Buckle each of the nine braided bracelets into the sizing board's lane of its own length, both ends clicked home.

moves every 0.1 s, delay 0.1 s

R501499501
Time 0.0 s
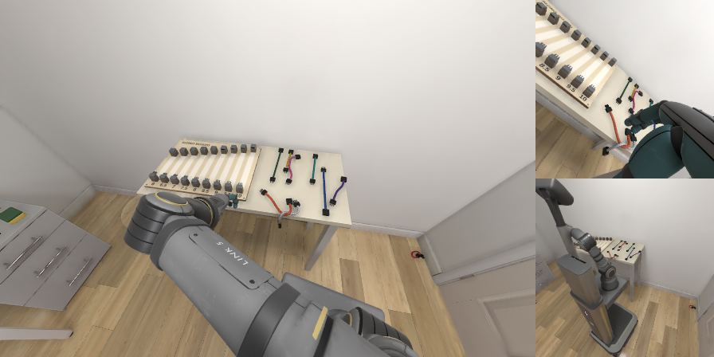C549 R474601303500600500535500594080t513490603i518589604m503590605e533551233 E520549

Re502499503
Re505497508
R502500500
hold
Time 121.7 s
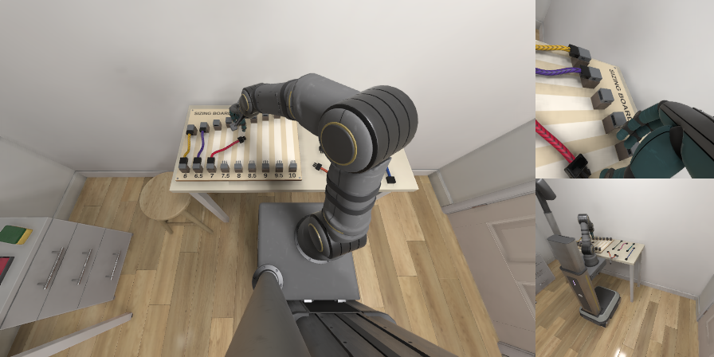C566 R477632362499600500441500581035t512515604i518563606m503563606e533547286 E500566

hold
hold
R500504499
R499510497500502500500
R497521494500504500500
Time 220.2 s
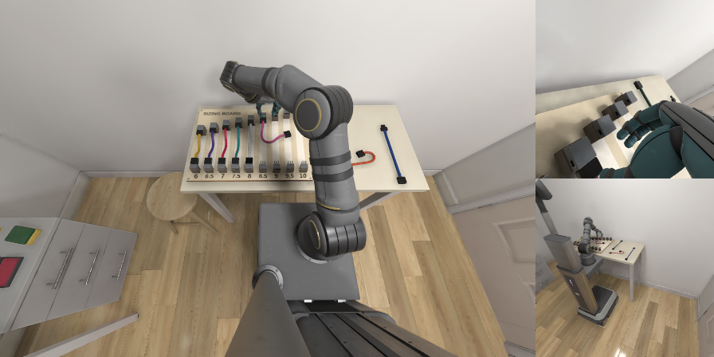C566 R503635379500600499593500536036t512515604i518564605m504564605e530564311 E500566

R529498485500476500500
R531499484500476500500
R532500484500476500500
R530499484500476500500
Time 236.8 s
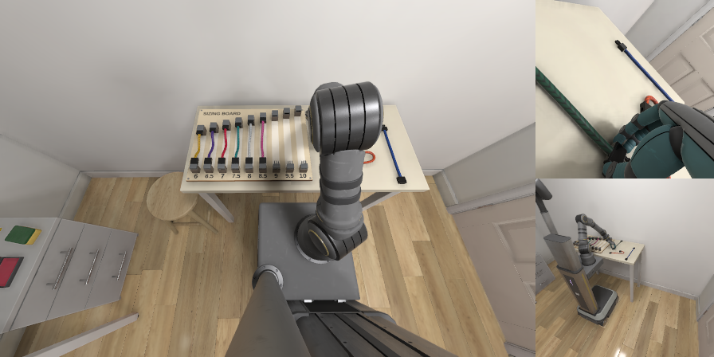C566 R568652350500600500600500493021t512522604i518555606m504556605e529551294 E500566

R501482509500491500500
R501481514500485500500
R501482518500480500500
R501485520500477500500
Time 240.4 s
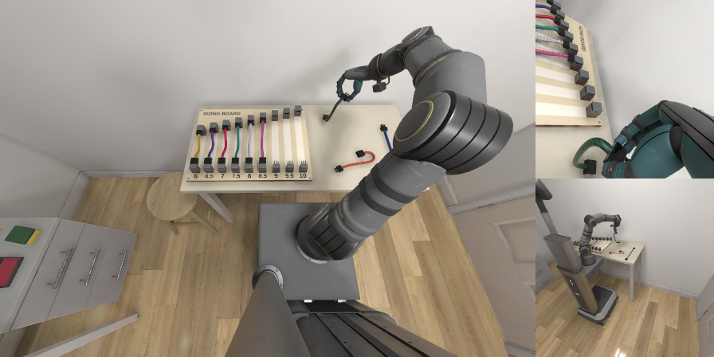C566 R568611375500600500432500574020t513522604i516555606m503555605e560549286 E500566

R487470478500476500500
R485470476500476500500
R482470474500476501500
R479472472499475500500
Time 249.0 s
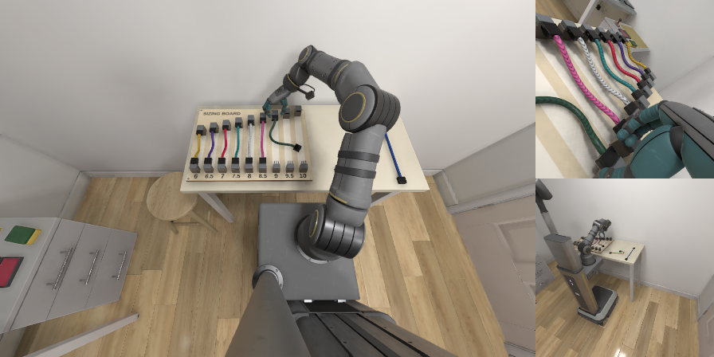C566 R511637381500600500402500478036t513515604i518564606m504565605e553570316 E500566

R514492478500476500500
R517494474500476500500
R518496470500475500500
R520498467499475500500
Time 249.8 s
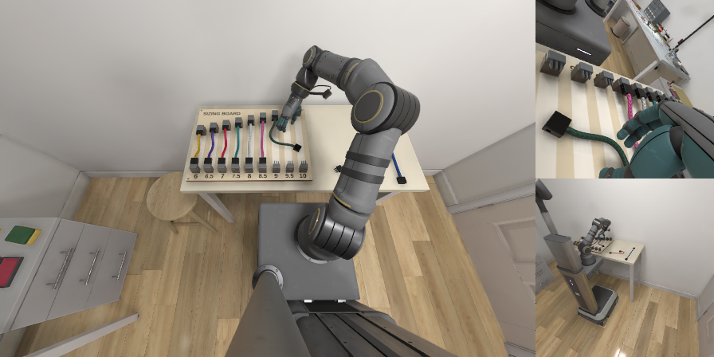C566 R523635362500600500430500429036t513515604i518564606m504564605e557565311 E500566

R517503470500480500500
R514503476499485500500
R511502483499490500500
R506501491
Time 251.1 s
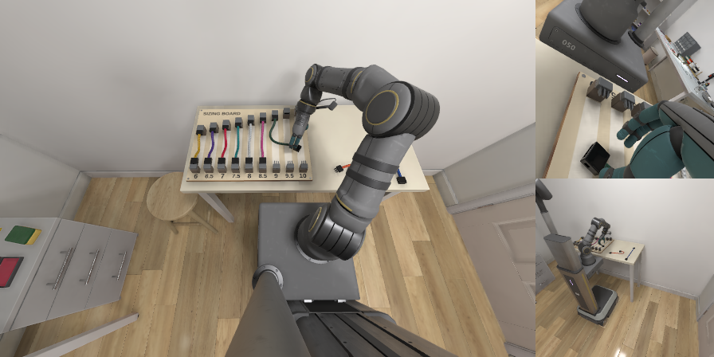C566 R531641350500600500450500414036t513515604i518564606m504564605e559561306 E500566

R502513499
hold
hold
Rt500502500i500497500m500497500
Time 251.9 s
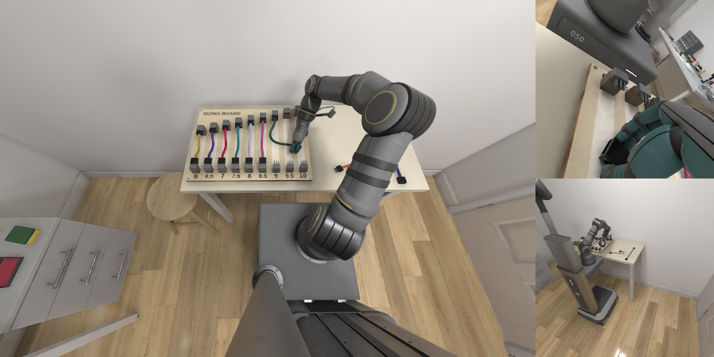C566 R532649349500600500450500414027t513519604i518559606m504559605e560563308 E500566

Rt500504500i500494500m500495500
Rt500499500i500493500m500497500
Rt500506498i500495498m500498499
Rt501514496i499491497m500497498
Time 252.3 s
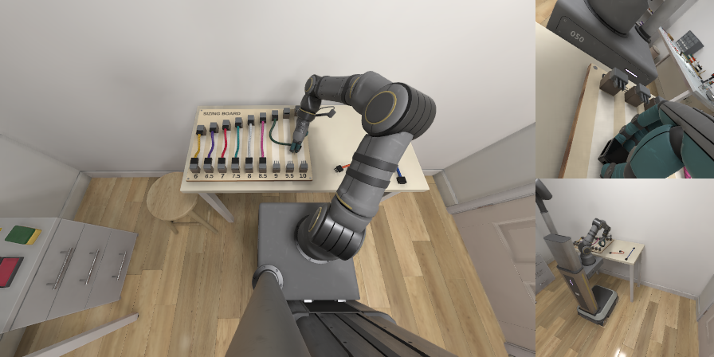C566 R532649349500600500450500414023t513519605i518555606m504556606e560563308 E500566

Rt502522494i499490496m500495498
Rt502520494i499489496
Ri500488496m500494498
hold
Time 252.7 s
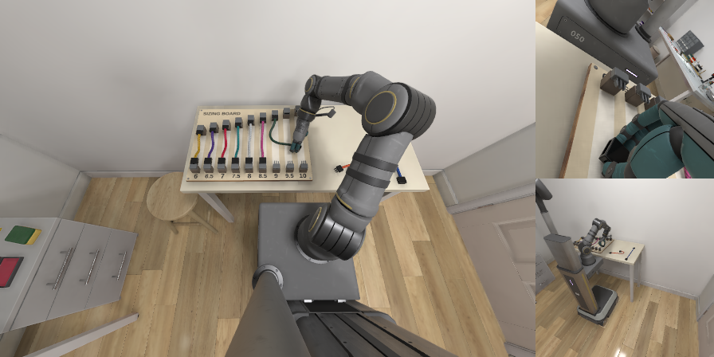C566 R532649349500600500450500414021t513522604i517555605m504556605e560563308 E500566

hold
R500496500500501500500
R500493500500504500500
R499489499500509500500
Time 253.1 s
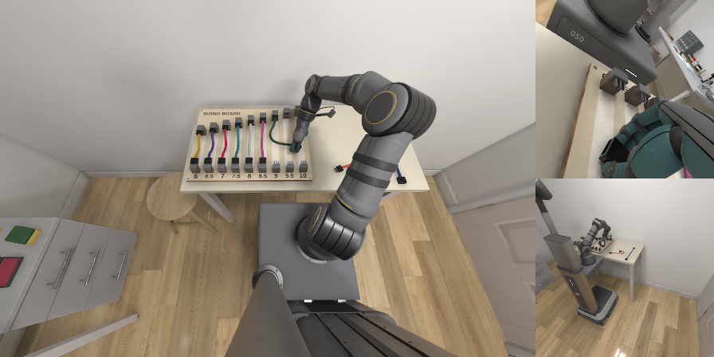C566 R532649349500600500449500414021t513522604i518555605m504556605e560563308 E500566

R498487498500513501500
R496486496500517501500
R494487495500520501500
R492489494499522500500
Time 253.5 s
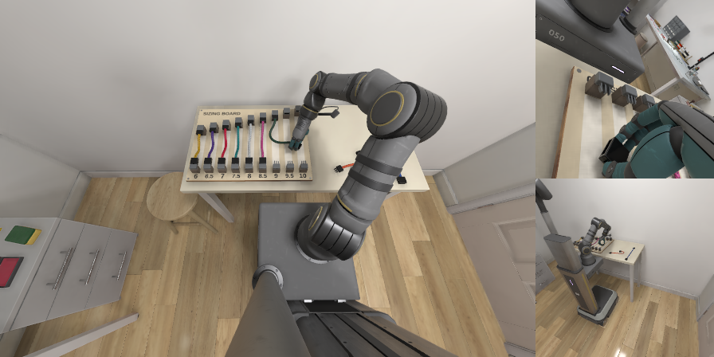C566 R531644348500600500436500423021t513522604i518555605m504556605e561560305 E500566

R490491493499523500500
R488494491500523500500
R485496490500522501500
R482498489500522501500
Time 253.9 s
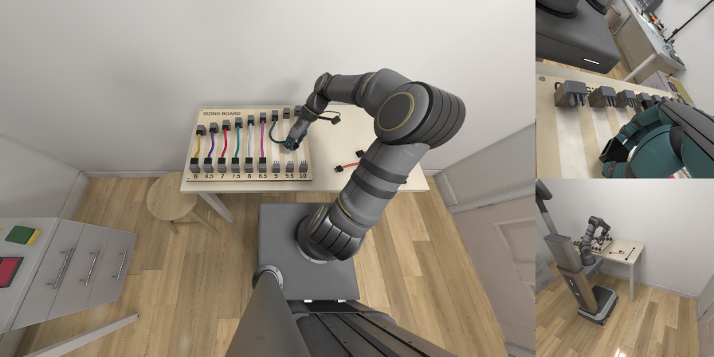C566 R527642346500600500418500443021t513522604i518555605m504556605e560555298 E500566

R480499488500522501500
R479500487500522500500
R479501486500522500500
R478502486500522501500
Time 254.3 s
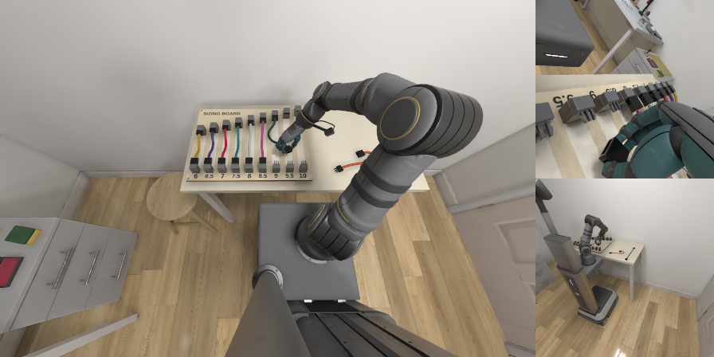C566 R520641342500600500406500466021t513522604i518555605m504556605e556550292 E500566

R479502486500522501500
R481502488500520501500
R484502489500517500500
R488501492500512500500
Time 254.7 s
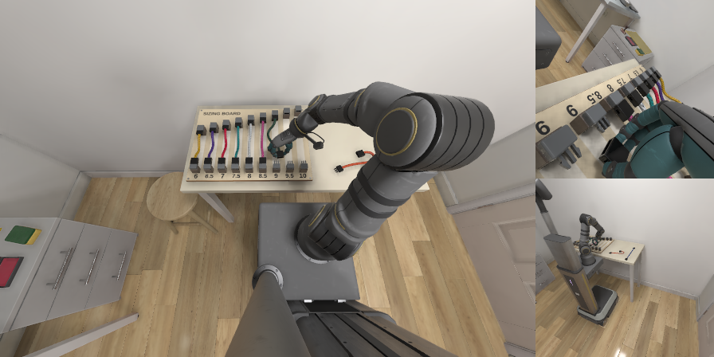C566 R514642337499600501401499488021t513522604i518555605m504556605e551546284 E500566

R492501495500508500500
R496500498
hold
hold
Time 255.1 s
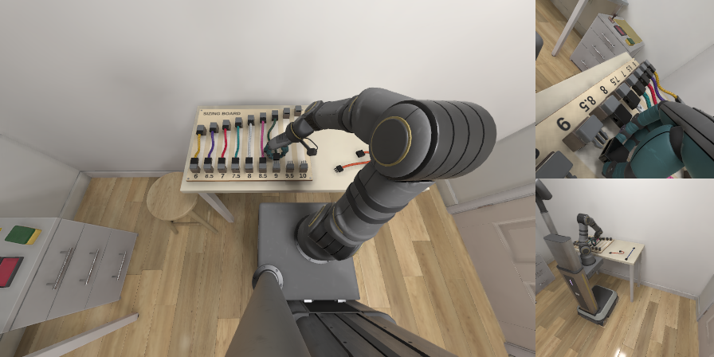C566 R510643335499600501400499500021t513522604i518555605m504556605e548545280 E500566

hold
R501500497500501501500t502521493i499485495m500492497
R501500493t503525491i499483494m500491497
R501500489i499482493m500491496
R500500488501501500500t503526490
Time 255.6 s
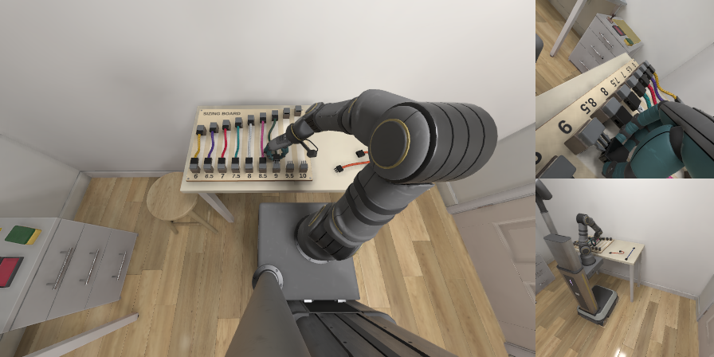C566 R510643334498600501400498501020t513522604i519554605m504555605e547544279 E500566

R501500488500502500500
R502500488500503500500
R503499488500504500500
R503499487500504500500
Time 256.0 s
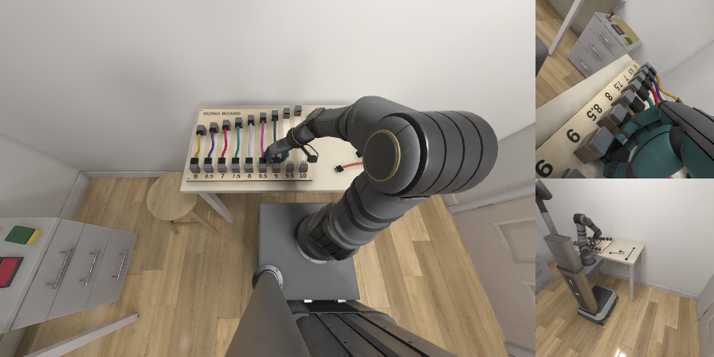C566 R510643330499600501400498504020t511522604i519554605m503556605e543543275 E500566

R503500486500504500500
R504500486499503500500t509525491m501489496
R504500488499502500500t507524491m501490496
R503500491
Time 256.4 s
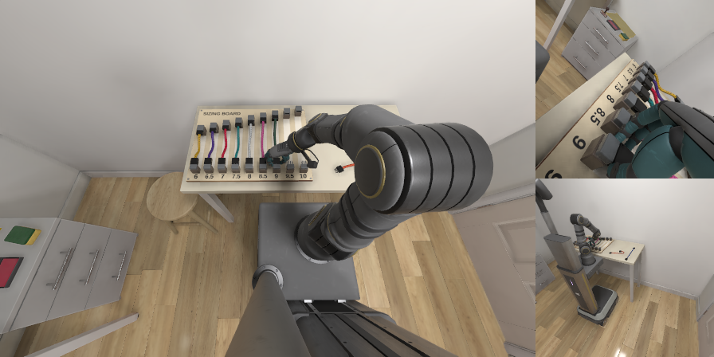C566 R511643327499600502400499509020t509524603i519556605m503557605e539543270 E500566

hold
hold
hold
hold
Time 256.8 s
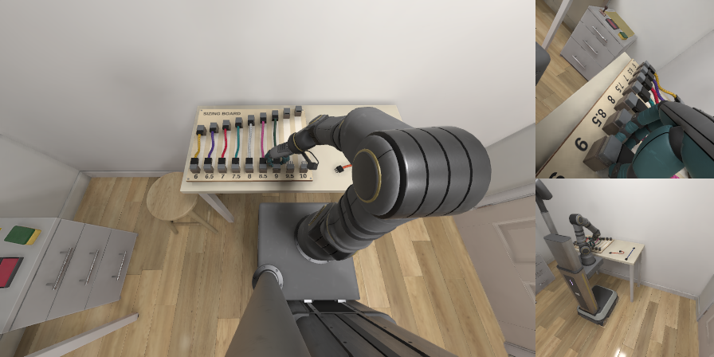C566 R511643326499600502400498510020t507524603i519556605m503558605e538543268 E500566

hold
R502500497
R500500500
R499500502
R499499503
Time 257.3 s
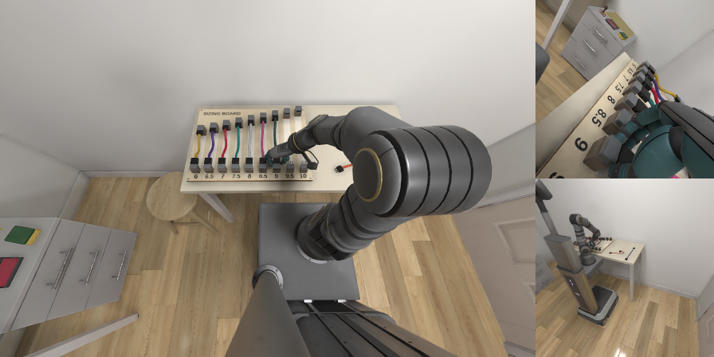C566 R511643327499600502400498510020t507524603i519556605m504558605e539543269 E500566

hold
hold
R500500501
Rt505525491i497483494m500491497
hold
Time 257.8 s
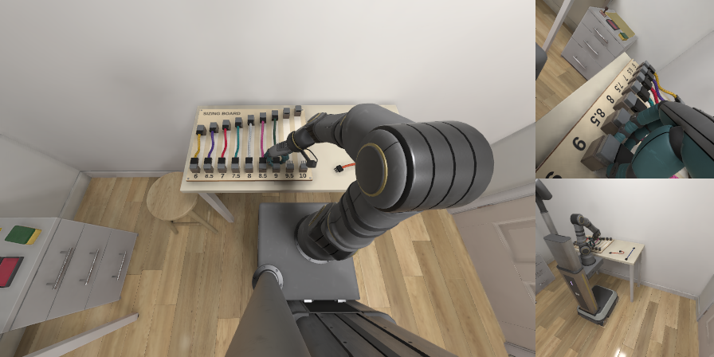C566 R510643328499600501400499509020t509523604i520555605m504557605e540543271 E500566

Rt504519494i498487496m500493498
Rt502507499i500496499m500498500
Rt501500500i501500500m500501500
Rt501499500i501501500m500501500
Rt501499500i501502500m500502500
Rt500498500i501502500m500503500
Rt500497500i500503500m500503500
Rm500501500
hold
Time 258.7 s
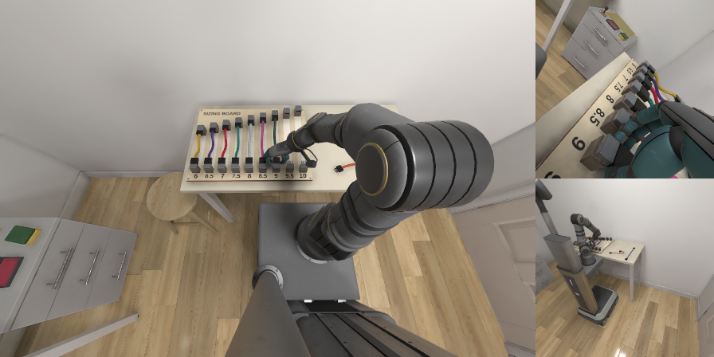C566 R510643328499600501400499509026t509520604i520557606m504560605e540543271 E500566

hold
R500499501t501498500i500503500m500502500
R501493502t502497500i499504500m500505500
R504487506500502500500t503498501
R515483518500505500500i498502500
R527484530499510500500t502499500m499500500
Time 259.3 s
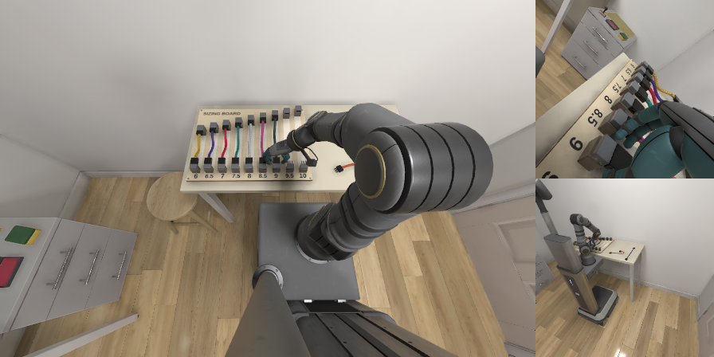C566 R511641329499600502400499509035t510515604i519563606m504564605e539543270 E500566

R541489540499515500500
R550496543499519500500t501500500
R557502541500521500500
R560506536500523500500
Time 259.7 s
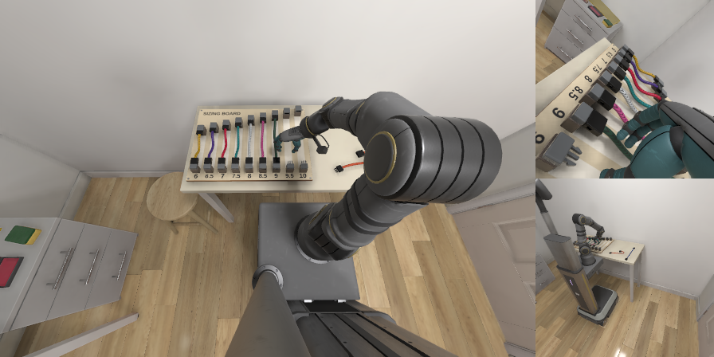C566 R522637340499600501403499524036t512515604i518563606m503564605e544543274 E500566

R562507531500524499500
R563508525500525499500
R563508520500525499500
R563507513500524500500
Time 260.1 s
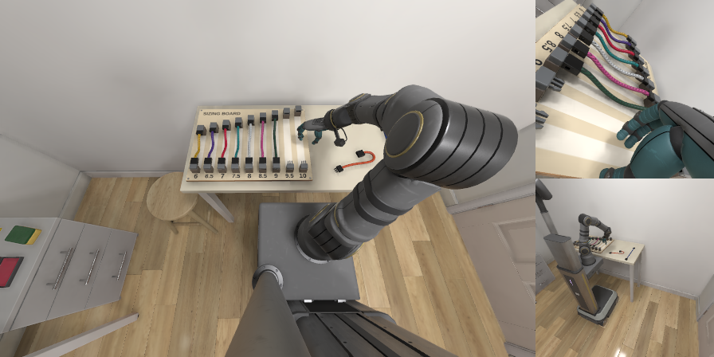C566 R543639351499600501413499550036t512515605i518563606m503564605e553545280 E500566

R563505505500524500500
R563502498500524499500
R562499492500525499500
R560497489500525500500
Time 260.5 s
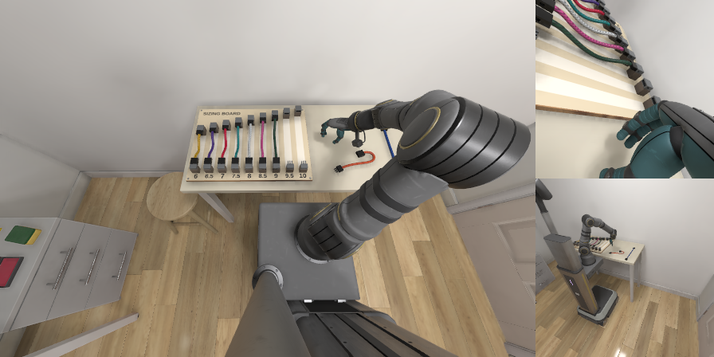C566 R564641354499600501431499572036t512515605i518563606m503564605e559547280 E500566

R558497487500524500500
R557497487499524500500
R552498488499522500500
R545498490499520499500
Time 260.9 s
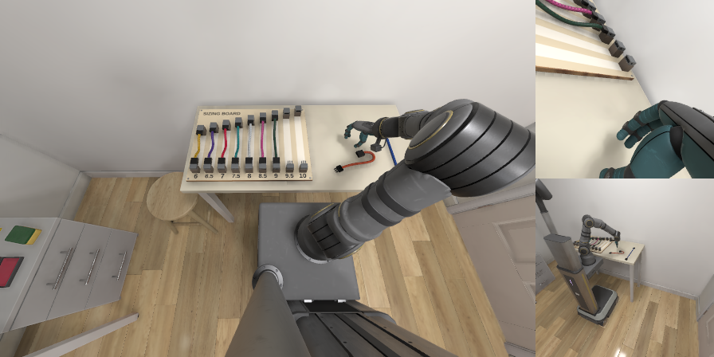C566 R584640350499600501455499589036t512515605i518563606m503564605e561547278 E500566

R533499492500514499500
R522499495500510499500
R512499498
hold
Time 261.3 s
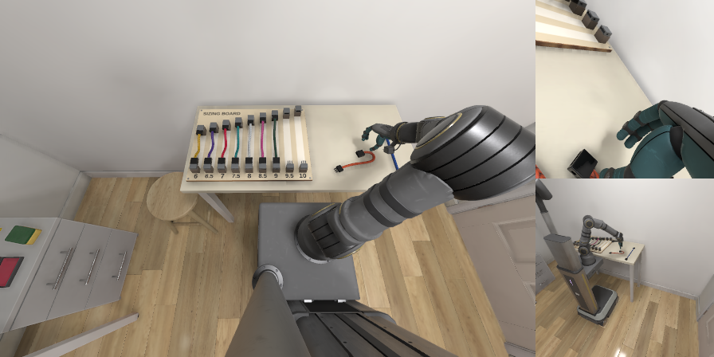C566 R597639346500600500473500596036t512515605i518563606m503564605e562547277 E500566

hold
R500500500500500500500
hold
R499501500
R497506500500499500500e505501498
R495513499500498500500
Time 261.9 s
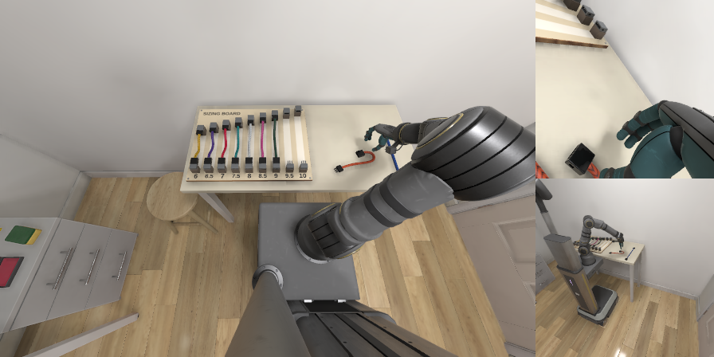C566 R599639346500600500475500597036t512515605i518563606m503564605e563547277 E500566

R492523497500497500500
R490531496500496500500
R491530496
R495524498
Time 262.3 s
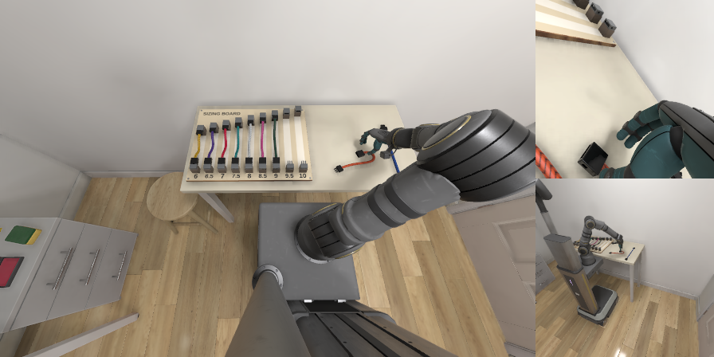C566 R596646345500600500472500596036t512515605i518563606m503564605e566549277 E500566

R498513499
R500506499
hold
hold
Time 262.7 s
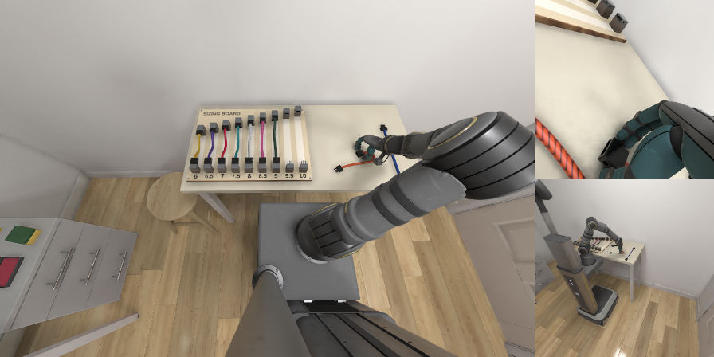C566 R595652344500600500470500595035t512515605i518564606m503564605e569550278 E500566

hold
Rt500505500i500494500m500495500
hold
Rt500505500i500494500m500495500
Rt500505500i500493500m500495500
